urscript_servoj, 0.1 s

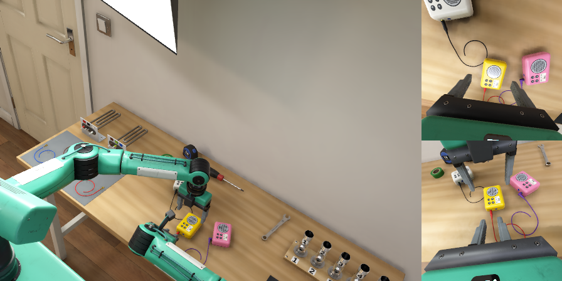R joints 67 29 -90 121 21 -89 88, 562 -45 79, 71 5 -70, 7 -100 -1, 26. L joints 80 3 -85 60 81 -91 61, 680 -45 83, -5 0 -100, 7 -100 0, 91. Torso joints 610. Camera -81 -498 1213, 66 37 -66, 57 -81 13
servoj([1.1680, 0.5030, -1.5656, 2.1057, 0.3737, -1.5488, 1.5330]) # right
rq_move(195) # right
servoj([1.3988, 0.0598, -1.4780, 1.0516, 1.4194, -1.5809, 1.0568]) # left
rq_move(44) # left
set_torso([0.610])

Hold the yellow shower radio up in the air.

servoj([1.1617, 0.4964, -1.5796, 2.1042, 0.3468, -1.5501, 1.5507]) # right
servoj([1.3952, 0.0430, -1.4794, 1.0285, 1.4135, -1.5713, 1.0508]) # left
